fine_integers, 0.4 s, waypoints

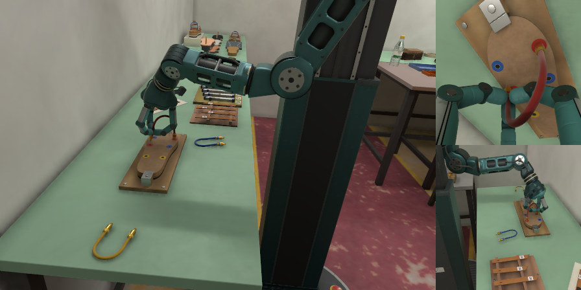R -38 -475 60, 3 -21 -98, 86 50 -8, 5, tips 0 -11 137, 9 5 138, -9 5 138. Base. Camera 757 -250 458, -89 -4 -46, -8 100 6
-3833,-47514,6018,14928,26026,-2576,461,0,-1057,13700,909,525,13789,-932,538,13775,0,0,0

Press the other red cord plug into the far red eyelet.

-2422,-47606,6418,13690,27787,-641,0,0,-540,13343,-81,-69,13051,60,-57,13051,65,0,-3
